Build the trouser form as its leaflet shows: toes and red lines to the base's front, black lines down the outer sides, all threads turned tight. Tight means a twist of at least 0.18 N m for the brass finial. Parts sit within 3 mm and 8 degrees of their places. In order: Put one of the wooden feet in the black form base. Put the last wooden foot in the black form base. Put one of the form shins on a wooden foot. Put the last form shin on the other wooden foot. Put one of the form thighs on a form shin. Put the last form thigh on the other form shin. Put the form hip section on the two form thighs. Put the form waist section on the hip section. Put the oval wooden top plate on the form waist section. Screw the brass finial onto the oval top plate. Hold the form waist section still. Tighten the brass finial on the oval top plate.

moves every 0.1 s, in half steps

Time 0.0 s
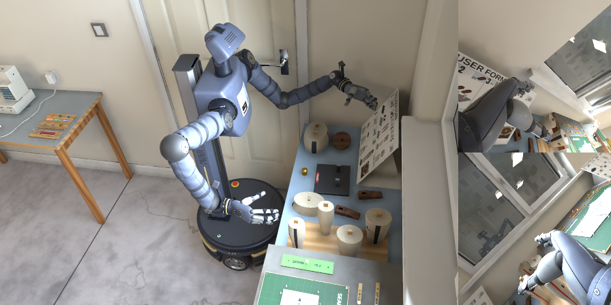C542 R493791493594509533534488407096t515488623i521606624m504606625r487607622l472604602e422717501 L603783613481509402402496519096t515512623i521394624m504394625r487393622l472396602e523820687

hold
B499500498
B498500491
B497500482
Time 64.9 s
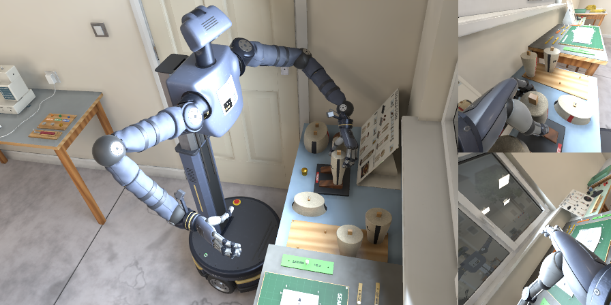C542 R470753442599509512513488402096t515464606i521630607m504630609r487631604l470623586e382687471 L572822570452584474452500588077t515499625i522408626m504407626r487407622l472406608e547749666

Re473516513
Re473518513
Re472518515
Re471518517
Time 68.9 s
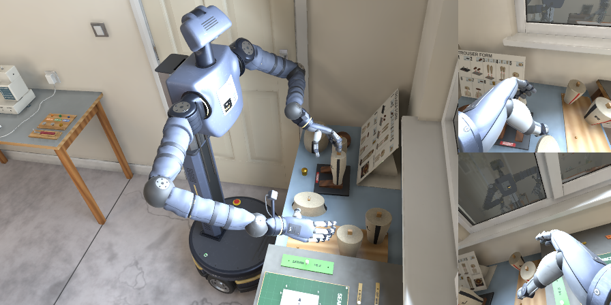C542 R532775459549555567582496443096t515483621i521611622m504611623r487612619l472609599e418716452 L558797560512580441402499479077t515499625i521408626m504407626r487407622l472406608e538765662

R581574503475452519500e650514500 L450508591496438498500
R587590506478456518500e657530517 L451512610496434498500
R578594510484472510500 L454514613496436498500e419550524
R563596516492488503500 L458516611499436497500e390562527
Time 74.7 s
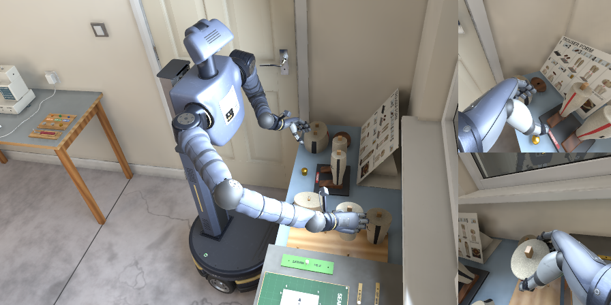C542 R565807488521571568596500471089t516493624i521598624m504597625r488592622l473588609e465735460 L541814607557577471455500411077t515499625i521408626m504407626r487407622l472406608e490798674

R497408590
R502416602500496500500
R511426611
R521434614
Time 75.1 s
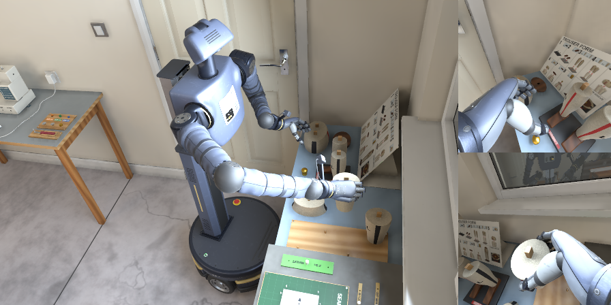C542 R567790510519570568596500473089t516493624i521598624m504597625r488592622l473588609e468718461 L541814607557577471455500411077t515499625i521408626m504407626r487407622l472406608e490798675

R528438613
R533442613500498500500
R537444613
R541446615500498500500e561454569
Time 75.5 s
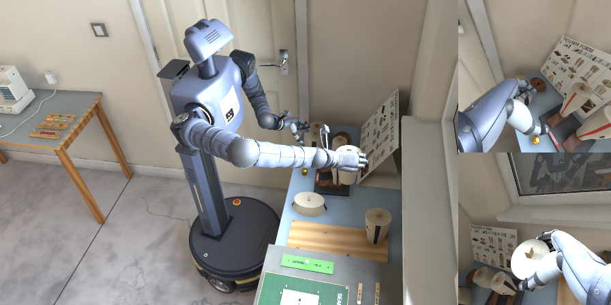C542 R574778534519570568596500474089t516493624i521598624m504597625r488592622l473588609e480705473 L541814607557577471455500411077t515499625i521408626m504407626r487407622l472406608e490798675

R541450615e557460574
R540454616500498500500e554466579
R535458621e550476579
R529464624e546492573
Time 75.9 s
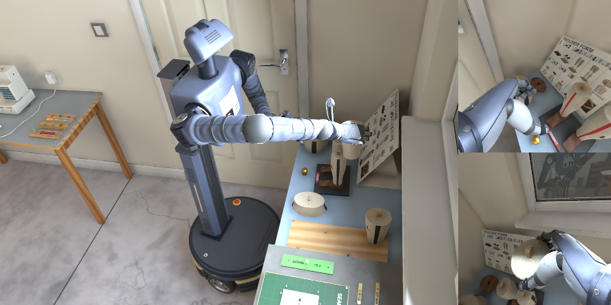C542 R582769559518571568597500475089t516493624i521598624m504597625r488592622l473588609e492698489 L541815608557577471455500411077t515499625i521408626m504407626r487407622l472406608e490798675

R517478627500498500500t500532503i499475501m501485500r500496500e545514563
R503494627e543528557
R490512618e539540551
R478524605e534558535
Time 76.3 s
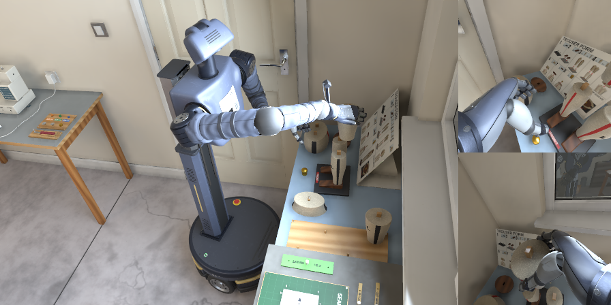C542 R583769585517571568597500476090t515493624i521598624m504597625r487592621l473588609e501702502 L541815608557577471455500411077t515499625i521408626m504407626r487407622l472406608e490798675

R474530579e526572515
R477524549e515566501
R486514524e509546500
Re502520496
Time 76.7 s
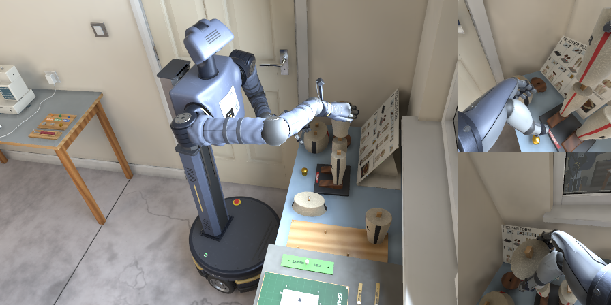C542 R579774595517571568597500475090t515492624i521598624m504597625r487592621l473588609e505715504 L541815607557577471455500411077t515499625i521408626m504407626r487407622l472406608e490798675

hold
hold
R498500499500498500500t499532503
R499502497
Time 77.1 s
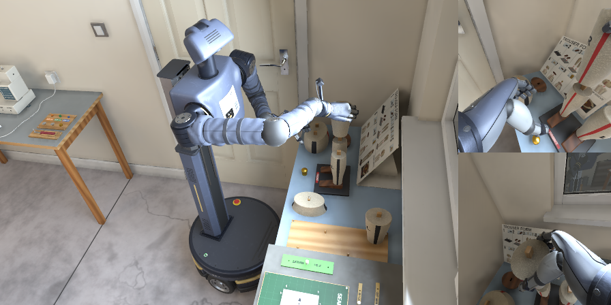C542 R579774595517571569597500476090t515492624i521597624m504597626r487592621l473588609e505715504 L541815608557577471455500411077t515499625i521408626m504407626r487407622l472406608e490798675

R498502495502498501500
R497502492503496499500
R497504492
R498504490501496498500
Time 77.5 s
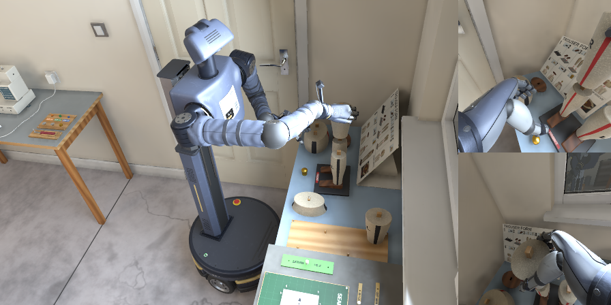C542 R579775593516570570598500478090t515492624i521597624m504597626r487592621l473588609e505716502 L541815607557577471455500411077t515499625i521408626m504407626r487407622l472406608e490798675

R497502492
R498500495500498500500
R498500499
Rt501531503
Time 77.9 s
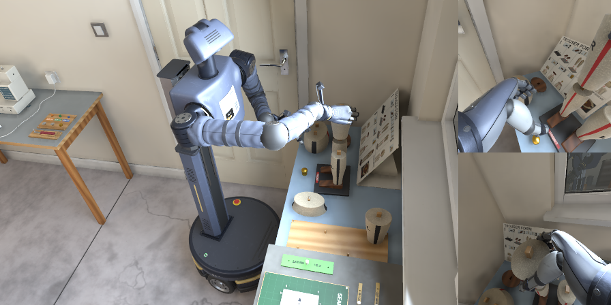C542 R578775592515570570598500480090t515492624i521597624m504597626r487592621l473588609e504717501 L541815608557577471455500411077t515499625i521408626m504407626r487407622l472406608e490798675

R497502501
R498504499
R500508500
R500508500
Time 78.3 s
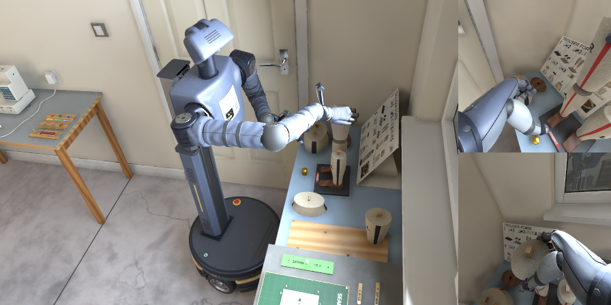C542 R578777593515570570598500480089t515493624i521597624m504597626r487592621l473588609e504718501 L541815608557577471455500411077t515499625i521408626m504407626r487407622l472406608e490798675

R498508499
R498504499
R500502500
R500500500
hold
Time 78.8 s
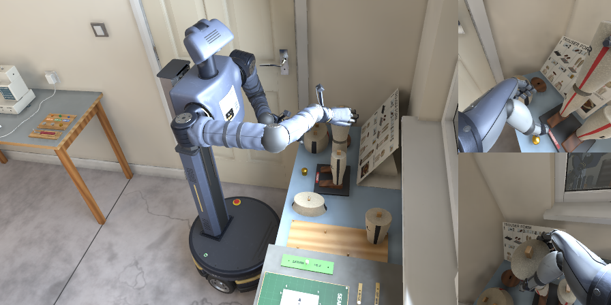C542 R578778593515570570598500480089t515493624i521597624m504596626r487592621l473588609e504719501 L541815608557577471455500411077t515499625i521408626m504407626r487407622l472406608e490798675

hold
R498504499
R498510499
R500514500
